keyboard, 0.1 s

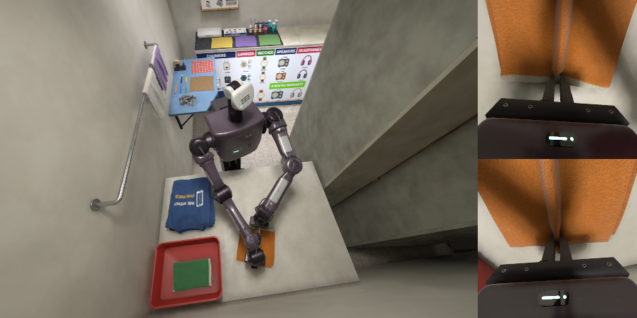R 67 1190 15, -2 100 -10, 98 0 -18, 8. L 102 1189 206, -1 99 -10, -98 0 18, 10. Base. Camera 1212, -1 85 52, 100 2 0

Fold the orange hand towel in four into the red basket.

R> r9 x2 L> r9 x4
